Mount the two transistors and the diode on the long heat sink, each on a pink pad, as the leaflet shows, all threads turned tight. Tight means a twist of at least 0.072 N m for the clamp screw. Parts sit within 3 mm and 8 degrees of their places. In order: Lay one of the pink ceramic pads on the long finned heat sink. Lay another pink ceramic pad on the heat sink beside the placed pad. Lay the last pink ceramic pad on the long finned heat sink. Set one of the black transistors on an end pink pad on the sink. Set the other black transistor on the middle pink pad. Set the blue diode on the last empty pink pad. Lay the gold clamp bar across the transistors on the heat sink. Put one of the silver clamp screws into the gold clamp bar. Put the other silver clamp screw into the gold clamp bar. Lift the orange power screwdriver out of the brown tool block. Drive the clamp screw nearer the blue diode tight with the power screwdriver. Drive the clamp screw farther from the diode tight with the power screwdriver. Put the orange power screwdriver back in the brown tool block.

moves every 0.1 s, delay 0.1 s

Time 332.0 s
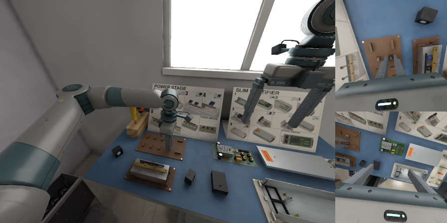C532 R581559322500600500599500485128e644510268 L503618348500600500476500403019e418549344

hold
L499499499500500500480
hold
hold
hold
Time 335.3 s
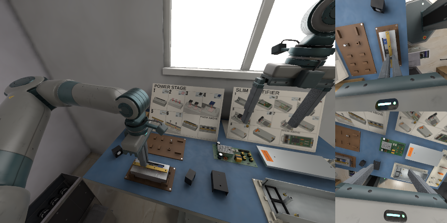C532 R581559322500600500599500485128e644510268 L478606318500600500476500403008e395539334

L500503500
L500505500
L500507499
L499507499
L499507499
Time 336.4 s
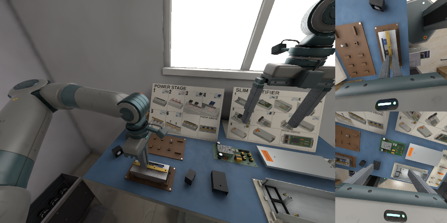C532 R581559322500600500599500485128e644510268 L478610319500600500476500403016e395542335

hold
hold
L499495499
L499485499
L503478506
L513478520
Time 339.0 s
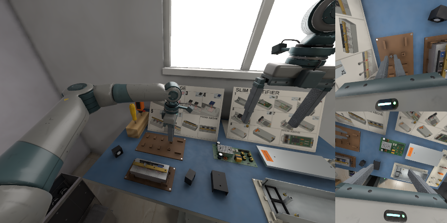C532 R581558322500600500599500485128e644510268 L506616360500600500476500403020e422549345

L499508499e502504501
Le500500500
hold
hold
L500499499
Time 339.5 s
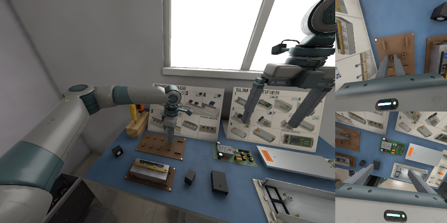C532 R581559322500600500599500485128e644510268 L506618360500600500476500403020e422549345

L500499499500500500480
hold
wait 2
L499498499
L499489499
L498478498
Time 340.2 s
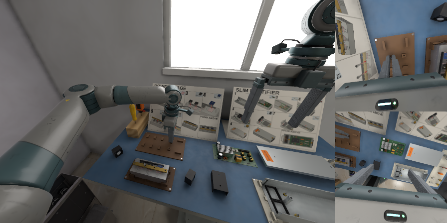C532 R581558322500600500599500485128e644510268 L506618360500600500476500403008e422548345

L496466491
L492460481
L486464467
L480473455
L477484447e476488492
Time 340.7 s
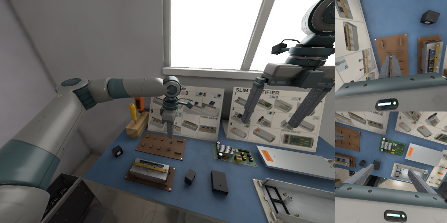C532 R581559322500600500599500485128e644510268 L504606355500600500476500403008e420542344

L476491443e475488491
L475494442
L475496441
L476498443
L478501446
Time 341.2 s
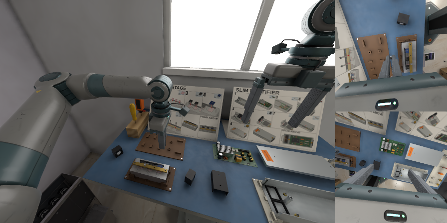C532 R581558322500600500599500485128e644510268 L494601331500600501476501403008e409536339

L482506457
L487510469
L492509482
L496506491
hold
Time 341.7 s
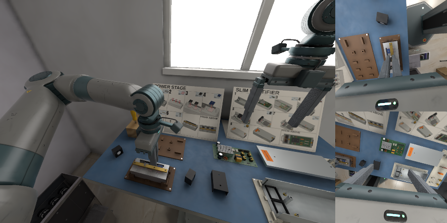C532 R581558322500600500599500485128e644510268 L488604316500600500476500403008e406536339

hold
hold
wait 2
L500501499
L500502500
L499504500500500499500
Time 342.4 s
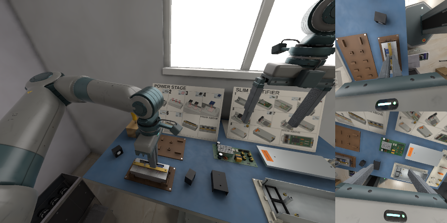C532 R581558322500600500599500485128e644510268 L488605316500600500476500403008e407537339

L499504500
L499503499
L499502497
hold
L499500498
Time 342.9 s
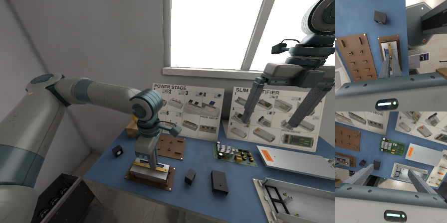C532 R581558322500600500599500485128e644510268 L488606316501600500476500403008e406538339

L500501500
L500503500
L500505500
L499506499
L499507499
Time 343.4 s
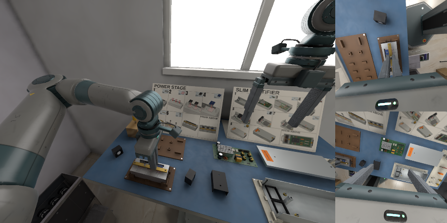C532 R581558322500600500599500485128e644510268 L488608316501600500476500403008e406539339

L499507499
hold
hold
L499501499
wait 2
L499499499
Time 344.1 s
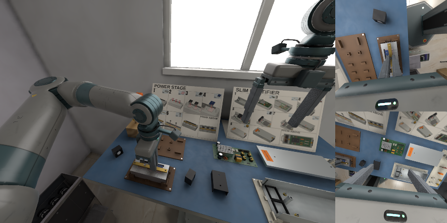C532 R581558322500600500599500485128e644510268 L488609316501600500476500403008e406540339

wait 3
L499499499500500500510
L499499499500500500508
hold
hold
L500497500
L500487500
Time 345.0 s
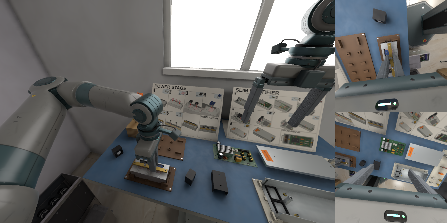C532 R581558322500600500599500485128e644510268 L488609316501600500476500403016e406540339

L498475503
L494462512
L490454525500500500540
L484451541500500500540
L479452553500500500528
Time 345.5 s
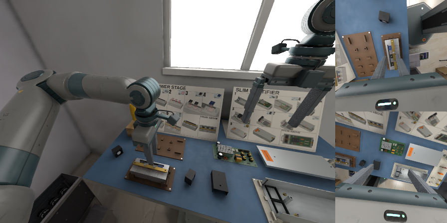C532 R581558322500600500599500485128e644510268 L485595323501600500476500403056e401534336

L476456561
L474459566e484493490
L474462568e489492492
L473463568501501501500e495484492
L473463569e501480493
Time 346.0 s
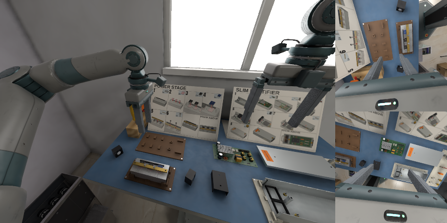C532 R581558322500600500599500485128e644510268 L475578350501600499475499403062e395530331

L474463569e507472493
L474463569e513474496
L474466570e520472498
L473471572e526478502
L472478572e531486508
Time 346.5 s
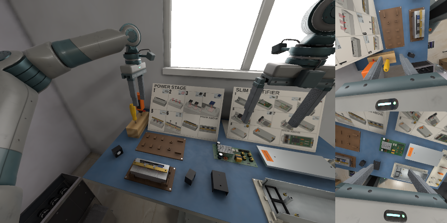C532 R581558322500600500599500485128e644510268 L465563379501600498475498403062e400519330

L474487568e534496512
L477495560e535503515
L481501548e531505513
L486503535
L491502520
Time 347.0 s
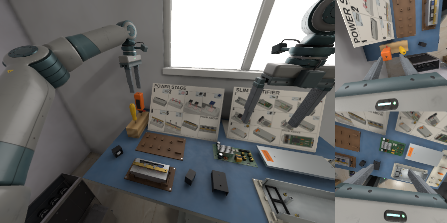C532 R581558322500600500599500485128e644510267 L456561402501600498475499403062e412519334

L496501509
hold
hold
hold
hold
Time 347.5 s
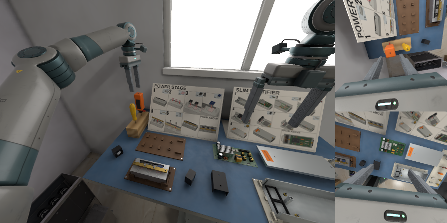C532 R581558322500600500599500485128e644510267 L455561405500600500475500403062e414519335

hold
L501500499
hold
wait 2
L502508498
L504519498501499500500
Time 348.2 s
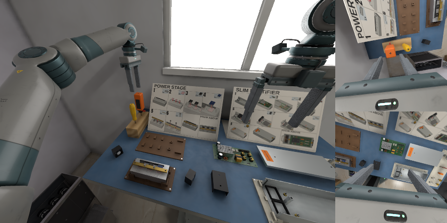C532 R581558322500600500599500485128e644510268 L455562405500600500475500403062e414520335

L505534498501498500500
L505543498500497500500
L505548498e491524506
L504548498e492522505
L503541498
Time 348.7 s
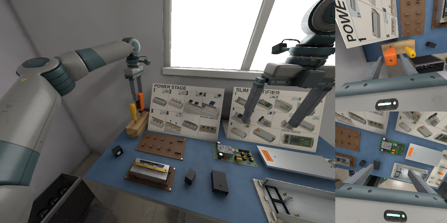C532 R581558322500600500599500485128e644510267 L458579405500600500478500403062e409528337

L502531498
L501518498
L500508498501500500460
L499501499501500500460
L499499499500500500460
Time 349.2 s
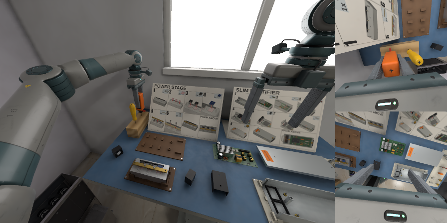C532 R581558322500600500599500485128e644510267 L458587405500600500478500403042e407531337

L499499499500500500490
L500497499500500500490
L500487499500500500490
L500474499
L500454499
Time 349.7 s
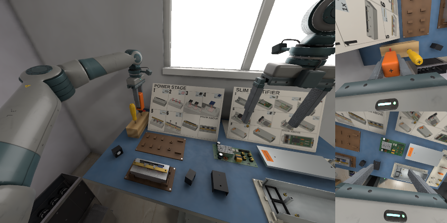C532 R581558321500600500599500485128e644510267 L458585405500600500478500403042e408530337

L500439498e519471495
L502424494e525464493
L504420487e524460490
L511439468e505467486
L516466450e485472481
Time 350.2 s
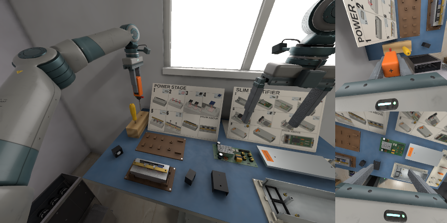C532 R581558321500600500599500485128e644510267 L459557401500600500478500403042e414516333

L521490433e469480478
L524502421e465486478
L527508413e468491481
L530510408e475493484
L530511407e482492486
